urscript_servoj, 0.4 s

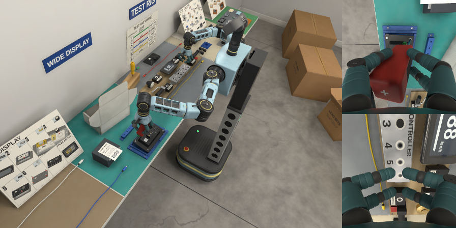R joints 74 50 -79 118 -100 93 -113, 412 -157 103, 1 0 -100, 100 0 1, 9, tips 19 -13 109, 19 12 109, -19 13 109, -19 -12 109. L joints 83 110 -72 80 -87 101 -28, 261 668 219, 3 -3 -100, 100 1 3, 22, tips 19 20 128, 19 -18 129, -19 -26 132, -19 26 128. Torso joints 673. Base. Camera -195 1391 1299, 26 -62 -74, -86 -49 11
servoj([1.2930, 0.8641, -1.3874, 2.0516, -1.7509, 1.6243, -1.9744]) # right
rq_move(235) # right
set_thumb([0.019, -0.013, 0.109]) # right
set_index([0.019, 0.012, 0.109]) # right
set_middle([-0.019, 0.013, 0.109]) # right
set_ring([-0.019, -0.012, 0.109]) # right
servoj([1.4452, 1.9128, -1.2489, 1.3986, -1.5263, 1.7640, -0.4908]) # left
rq_move(204) # left
set_thumb([0.019, 0.020, 0.128]) # left
set_index([0.019, -0.018, 0.129]) # left
set_middle([-0.019, -0.026, 0.132]) # left
set_ring([-0.019, 0.026, 0.128]) # left
set_torso([0.673])
set_base([0.000, 0.000, 0.0000])

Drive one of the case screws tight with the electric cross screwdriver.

servoj([1.2919, 0.8658, -1.3876, 2.0513, -1.7512, 1.6229, -1.9762]) # right
rq_move(236) # right
servoj([1.4117, 1.8102, -1.2333, 1.3269, -1.5617, 1.7713, -0.4685]) # left
rq_move(249) # left
set_thumb([0.018, -0.002, 0.119]) # left
set_index([0.019, 0.010, 0.115]) # left
set_middle([-0.019, 0.015, 0.110]) # left
set_ring([-0.019, -0.015, 0.109]) # left
